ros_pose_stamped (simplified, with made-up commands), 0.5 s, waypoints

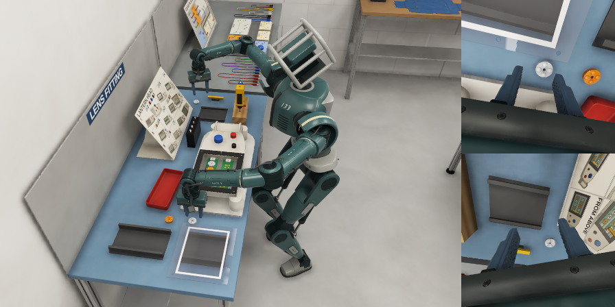R 398 -423 166, 0 0 -100, 100 -1 0, 57. L 583 291 75, 0 -1 -100, 91 -41 1, 45. Base. Camera 684 1335 1364, -18 -71 -68, -97 26 -2
right_pose: {position: {x: 0.3977, y: -0.4232, z: 0.1663}, orientation: {x: 0.709, y: 0.705, z: 0.000, w: 0.002}}
right_gripper: {position: 0.0573}
left_pose: {position: {x: 0.5831, y: 0.2906, z: 0.0749}, orientation: {x: 0.839, y: 0.544, z: -0.001, w: 0.005}}
left_gripper: {position: 0.0450}
base: {forward: 0.0000, left: 0.0000, turn_left: 0.000}

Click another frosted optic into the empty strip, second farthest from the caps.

right_pose: {position: {x: 0.3976, y: -0.4231, z: 0.1662}, orientation: {x: 0.709, y: 0.705, z: 0.000, w: 0.002}}
left_pose: {position: {x: 0.5957, y: 0.2837, z: 0.0574}, orientation: {x: 0.839, y: 0.544, z: 0.000, w: 0.005}}
base: {forward: 0.0001, left: 0.0002, turn_left: 0.000}
